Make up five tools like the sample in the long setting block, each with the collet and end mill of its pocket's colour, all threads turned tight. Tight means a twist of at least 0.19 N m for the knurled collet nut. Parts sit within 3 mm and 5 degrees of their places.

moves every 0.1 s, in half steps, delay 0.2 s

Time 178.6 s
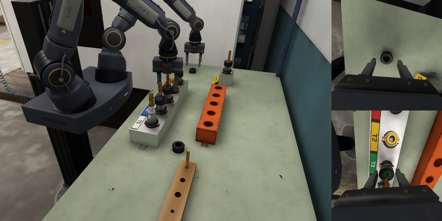C532 R501603451500600499599500515051e441497434 L539620564499600500598501482061e482509557

R498498500500380500500
R498498498500378500500
R498500498500386500500e512508469
R496500499500426500500
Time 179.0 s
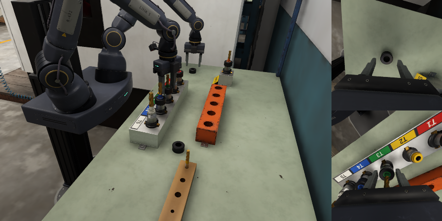C532 R501603451500600499551501586051e443498426 L539620564499600500598501482061e482509557

R496498499500474500500
R498498498
hold
R498500498500500500460
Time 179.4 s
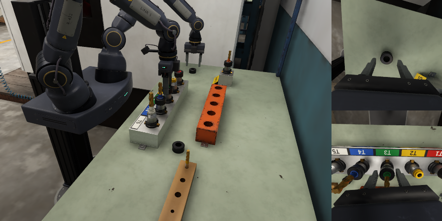C532 R501603451501600499520501598051e444498424 L539620564499600500598501482061e482509557

R498500498500500500460
R498500498500500500460
hold
R498498498500500500460
R498498498500500500490
R498498498500508500490
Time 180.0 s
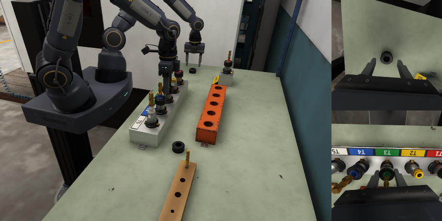C532 R501603452500600499520501598041e444499424 L539620564499600500598501482061e482509557

R498498498500550500490
R498498498500596500500
R498498498500618500500
R498500498500622498500e489494543
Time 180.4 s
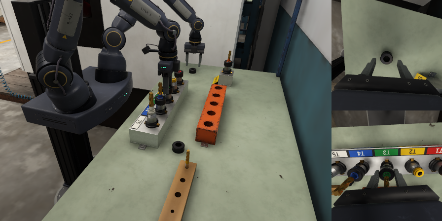C532 R501603452500600499543501590041e443498426 L539620564499600500598501482061e482509557

R498500498500620498500
R498500498500622498500
R498500498500622498500e489498545
R498500498500622498500
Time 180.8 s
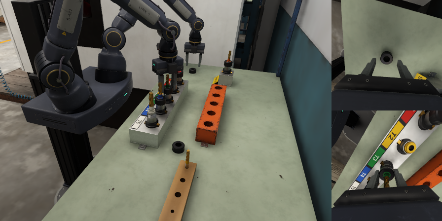C532 R501604452499600499597501523041e441497435 L539620564499600500598501482061e481509557

R498500498499620496500
R498500498499622496500e491502553
R498500498500624498500
R500500498498624498500
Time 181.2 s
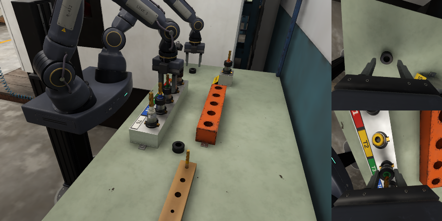C532 R501604452500600500580500439041e439497444 L539620564499600500598501482061e481509557

R499500496498622498500e492514559
R497500496498620498500
R497500496498622498500
R497500496498622498500e493522563
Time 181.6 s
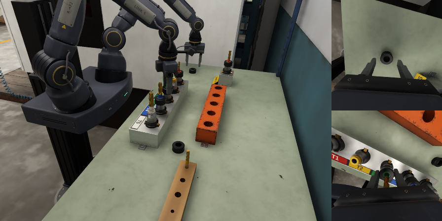C532 R501604452500600500502500400041e437499456 L539620565499600500598501482061e482509557

R497500496498620498500
R497500496498622500500
R497500496498622500500e499534564
R497500496498622500500
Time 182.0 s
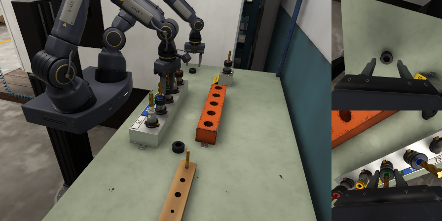C532 R501604452500600500423500436041e436504467 L539620564499600500598501482061e482509557

R497500496498620500500
R497500496498614500510
R497500496498574500500e501530536
hold
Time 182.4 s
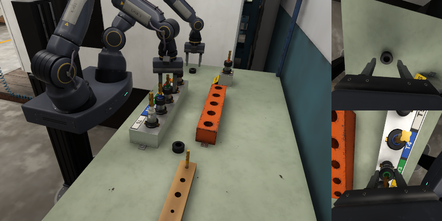C532 R501604452500600500402500519041e436511479 L539620565499600500598501482061e482509557

R497500496500504500500
hold
hold
hold
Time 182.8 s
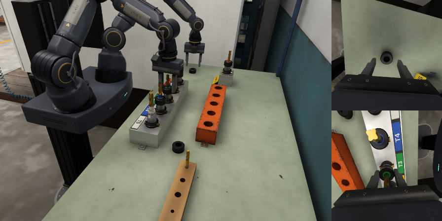C532 R501604452500600500409500540041e436513481 L539620564499600500598501482061e482509557

hold
R498498500498492500500
R498498500500450500500
R498498500500404500500
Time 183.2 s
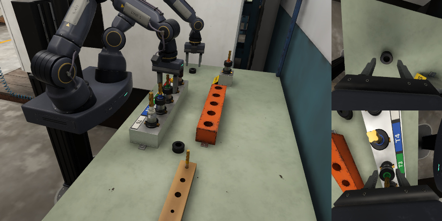C532 R501604451500600499408500540051e436513481 L539620564499600500598501482061e482509557

R495500497500384500500e500466453 L498498498
R496500499500380500500
R498498500500378502500
R498498498500376502500
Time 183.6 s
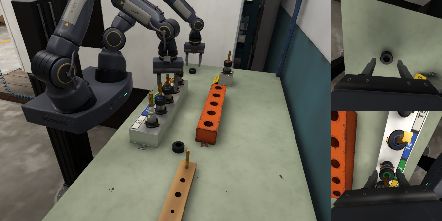C532 R501604451500600499403500474051e436506471 L539620564499600500598501482061e482509557

R498498498500378500500e505478446
R498498498500380500500
R498498500498376500500
R498498498500378500500
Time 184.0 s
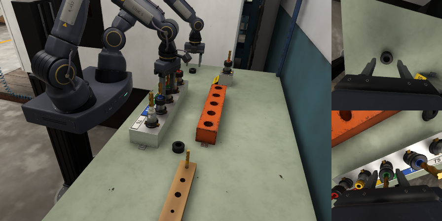C532 R501604451500600499461499408051e437500459 L539620564499600500598501482061e482509557

R498500498500380502500e510490451
R498498498500378502500
R498498500500380500500
R498498498500376500500
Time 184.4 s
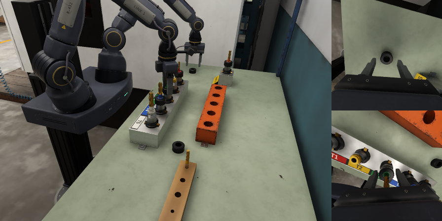C532 R501604451500600499547499412051e439498447 L539620564499600500598501482061e481509557

R495500497500378500500e512498459
R498498498500378500500
R496500501498380500500
R498498498500380500500
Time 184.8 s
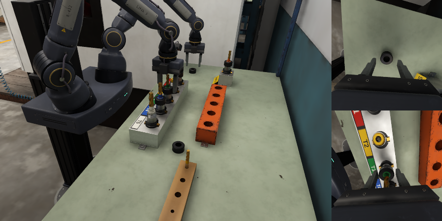C532 R501604451500600499598500482051e441497437 L539620564500600500598501482061e482509557

R498498498500378502500
R498498498500380502500e511506465
R498500498500378500500
R498500498500386500500
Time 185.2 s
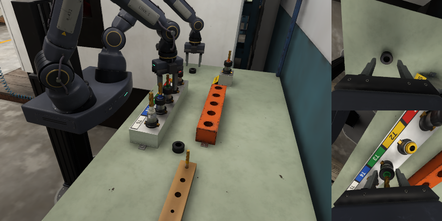C532 R501604451500600499576501565051e443498428 L539620564499600500598501482061e482509557

R498498498500428500500
hold
R496498501500496500500
hold
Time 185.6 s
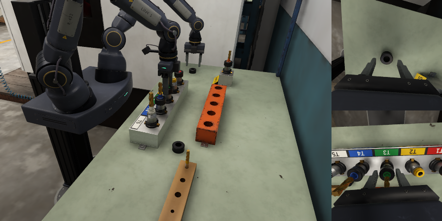C532 R501604451500600499520501598051e444499423 L539620564499600500598501482061e482509557

R498500498
hold
R498500498500500500460
R498500498500500500460
R498498498500500500460
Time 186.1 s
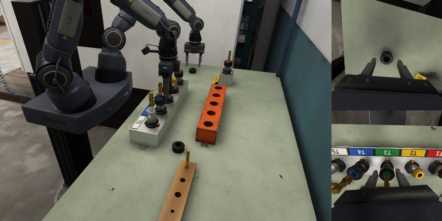C532 R501604451500600499520501598051e444499423 L539620564499600500598501482061e482509557

R498498498
R498498498500500500460
R498500498500500500490
R498500498500526498490
R498500498500572498490
